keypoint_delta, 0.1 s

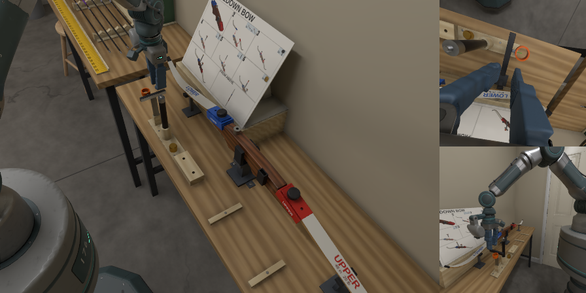R -191 668 861, 0 100 1, -51 -1 86, 24. Base. Camera 843, 2 76 66, 100 -3 0

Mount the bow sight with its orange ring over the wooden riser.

R501503498500500500500500500 B500500500
